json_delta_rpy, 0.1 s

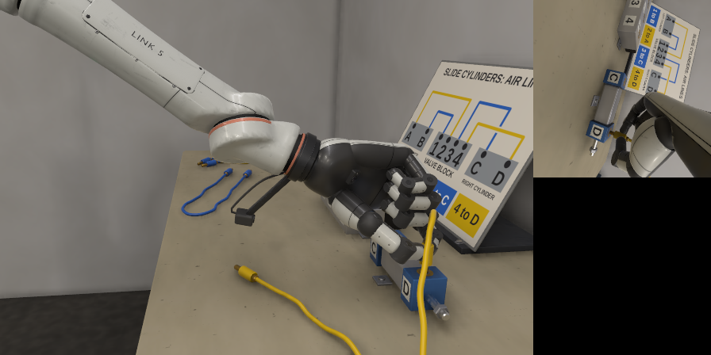R 872 -132 75, 45 -76 -48, 84 53 -5, 0, tips 26 52 154, 26 81 157, 9 65 88, -14 62 78, -32 60 71. Base. Camera 533 -594 332, 24 93 -28, 97 -25 0

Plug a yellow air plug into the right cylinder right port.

{"arm": {"position": {"x": 0.0, "y": 0.0, "z": -1.7}, "thumb": {"thumb_x": 0.4, "thumb_y": 2.5, "thumb_z": -1.5}, "index": {"index_x": 0.4, "index_y": -2.1, "index_z": -1.6}}}
